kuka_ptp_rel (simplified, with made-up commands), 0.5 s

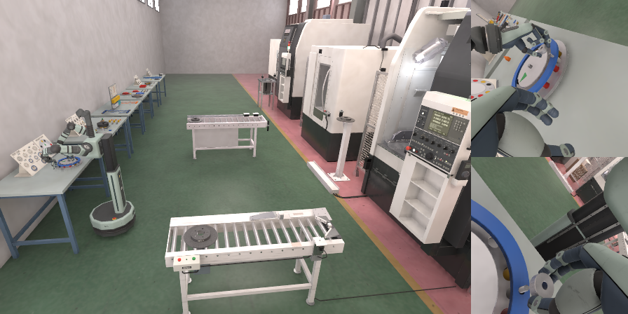R joints 133 -18 10 97 -31 -66 -141, 365 -59 937, 0 -1 -100, -100 -8 0, 23, tips 12 22 104, 20 58 106, 5 57 105, -9 36 47. L joints 131 52 39 112 30 -35 -111, 427 187 970, 0 0 -100, -1 100 0, 35, tips 12 -16 104, 20 -63 105, 5 -63 105, -8 -34 55. Torso joints 737. Base. Camera -1189 3054 2307, -12 -91 -41, -99 12 1

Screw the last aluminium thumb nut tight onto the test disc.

R: PTP_REL {A1 0.03, A2 -0.06, A3 -0.52, A4 0.30, A5 -0.18, A6 0.23, A7 -0.38}
R: GRIP(8.0)
